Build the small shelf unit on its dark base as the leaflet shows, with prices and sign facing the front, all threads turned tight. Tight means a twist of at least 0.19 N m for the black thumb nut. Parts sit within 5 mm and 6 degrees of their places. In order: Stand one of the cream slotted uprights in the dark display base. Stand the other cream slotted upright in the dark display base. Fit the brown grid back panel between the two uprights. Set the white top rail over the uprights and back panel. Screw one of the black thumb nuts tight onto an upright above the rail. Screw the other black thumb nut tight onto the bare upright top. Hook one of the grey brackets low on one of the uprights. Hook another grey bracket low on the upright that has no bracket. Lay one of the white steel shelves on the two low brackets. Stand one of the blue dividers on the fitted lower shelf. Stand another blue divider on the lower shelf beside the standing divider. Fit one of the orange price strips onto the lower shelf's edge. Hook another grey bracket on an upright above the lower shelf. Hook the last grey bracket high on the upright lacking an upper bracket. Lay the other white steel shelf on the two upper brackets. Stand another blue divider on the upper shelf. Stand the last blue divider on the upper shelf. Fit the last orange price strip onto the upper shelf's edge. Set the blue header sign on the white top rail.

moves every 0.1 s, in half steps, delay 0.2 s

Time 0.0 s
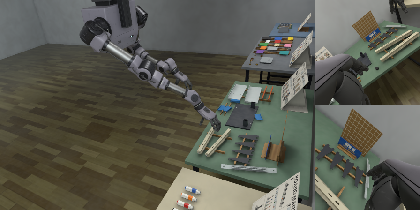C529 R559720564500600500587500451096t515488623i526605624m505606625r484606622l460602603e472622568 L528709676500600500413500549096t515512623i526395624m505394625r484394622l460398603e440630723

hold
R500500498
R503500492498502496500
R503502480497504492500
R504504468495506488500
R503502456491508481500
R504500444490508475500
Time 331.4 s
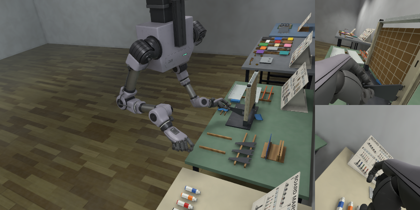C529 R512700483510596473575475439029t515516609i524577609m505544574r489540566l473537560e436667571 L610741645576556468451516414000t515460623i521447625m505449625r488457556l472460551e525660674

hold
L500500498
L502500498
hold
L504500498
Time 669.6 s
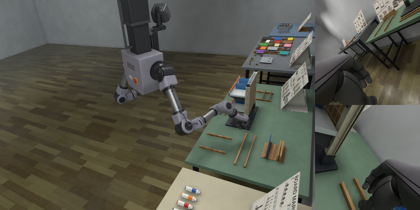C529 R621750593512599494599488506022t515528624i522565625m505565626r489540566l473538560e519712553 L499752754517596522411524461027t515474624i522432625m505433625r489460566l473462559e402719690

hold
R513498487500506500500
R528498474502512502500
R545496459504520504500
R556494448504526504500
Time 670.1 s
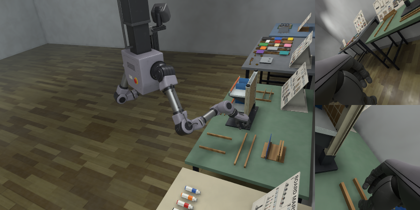C529 R622750592512599494599488504022t515528624i522565625m505565626r489540566l473538560e520711553 L499752754516596522411524461027t515474624i522432625m505433625r489460566l473462559e403720690

R565492436504530504500
R571492429504532506500
R571492427504534506500
R567496426504534504500
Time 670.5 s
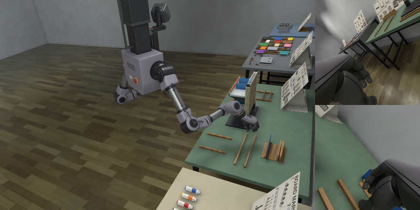C529 R633749582508600496599491486022t515528624i522565625m505565626r489540566l473538560e529708553 L499752754517596522411524461027t515474624i522432625m505433625r489460566l473462559e402719690

R557504432504532504500
R546512439504528504500
R535516452504524504500
R524516466502516504500
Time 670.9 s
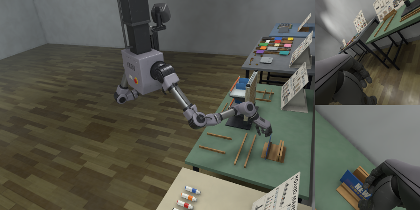C529 R646749566503600498593497463022t515528624i522565625m505565626r489540566l473538560e541704558 L499752754517596522411524461027t515474624i522432625m505433625r489460566l473462559e402719690

R513510483500508502500
hold
hold
hold
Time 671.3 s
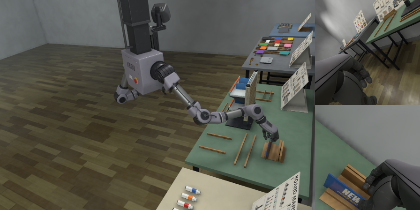C529 R652751559500600500588500452022t515528624i522565625m505565626r489540566l473538560e548703563 L499752754517596522411524461027t515474624i522432625m505433625r489460566l473462559e402719690

R500506500
R502510498500502500500
R502516500
R502518500
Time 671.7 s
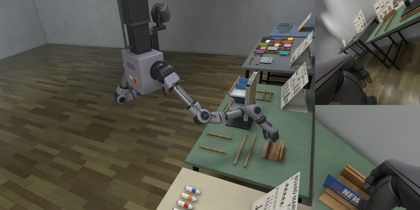C529 R652752559500600500588500452022t515528624i522565625m505565626r489540566l473538560e548703564 L499752754517596522411524461027t515474624i522432625m505433625r489460566l473462559e402720690

R500520500
R500520498498500498500
R500518500
R500516500
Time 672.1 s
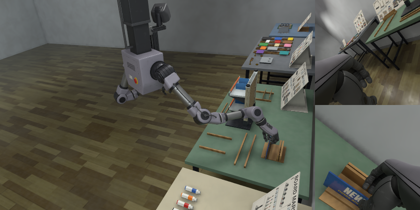C529 R652755558500600500587500451022t515528624i522565625m505565626r489540566l473538560e548704566 L499752754517596522411524461027t515474624i522432625m505433625r489460566l473462559e403720690

R500512500
R500508500
R500506500
hold
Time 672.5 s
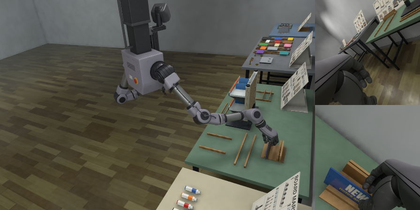C529 R652759558501600499587499451022t515528624i522565625m505565626r489540566l473538560e548705567 L499752754517596522411524461027t515474624i522432625m505433625r489460566l473462559e403720690

R500500500
Rt500502500i500498500m500497500
Rt500505500i500495500m500494500
hold
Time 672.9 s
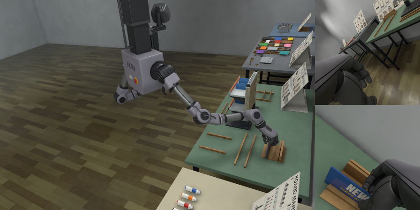C529 R652759558501600499587499451022t515528624i522565625m505565626r489540566l473538560e548705568 L499752754517596522411524461027t515474624i522432625m505433625r489460566l473462559e403720690

Rt500504500i500495500m500494499
Rt500504500i500495500m500494499
Rt500504500i500495500m500495500
Rt500504500i499495500m500495500
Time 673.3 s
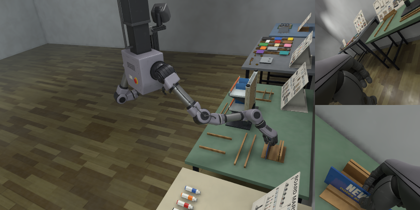C529 R652759558501600499587499451010t515534624i522559625m505558625r489540566l473538560e548705568 L499752754517596522411524461027t515474624i522432625m505433625r489460566l473462559e402720690

Rt500504500i499494500m500496500
Rt500504500
Rt500506498i500497498m500497498l500500499
Rt502518493i499492496m500492495r500501498l500500497
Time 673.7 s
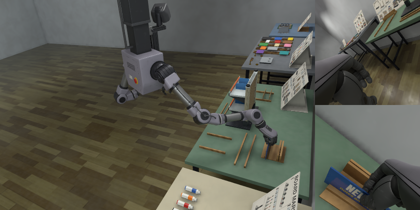C529 R652759558501600499587499451001t515537625i521553626m505553626r489540566l473538560e548705568 L499752754517596522411524461027t515474624i522432625m505433625r489460566l473462559e402720690

Rt503529486i499487493m500487492r500500497
Rt504529485i499486493m500485491r500500497l500500497
Rt504529485i499485493m500484491r500500497l500500498
Rr500500497l500500498
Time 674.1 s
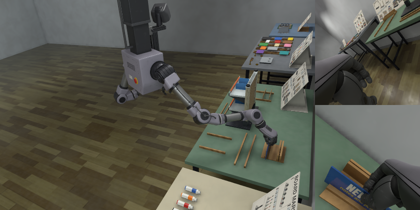C529 R652759558501600499587499451000t515540624i521552625m505552625r489540563l473538557e548705568 L499752754517596522411524461027t515474624i522432625m505433625r489460566l473462559e402720690

R500496500r500500497l500500498
R500490500r500501497l500500498
R500480500
R500470500r500501498l500501498
